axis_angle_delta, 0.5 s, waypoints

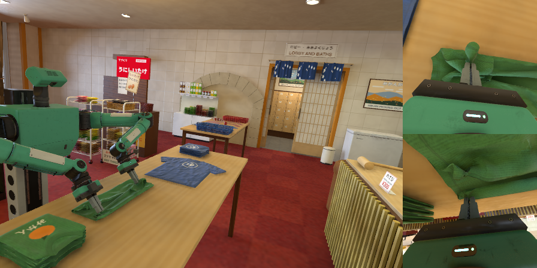R 653 -130 36, 66 4 -75, -7 100 0, 3. L 610 160 52, 64 4 -76, 6 -100 -1, 3. Base. Camera 1372 -767 593, -39 90 -20, 91 41 10

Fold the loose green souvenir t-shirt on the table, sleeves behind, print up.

right position: -0.3 -0.1 -0.5; rotation: 0.23 -0.97 -0.01 2.2; gripper: 0.0
left position: -0.6 0.0 -0.8; rotation: 0.08 -1.00 0.03 1.7; gripper: 0.1
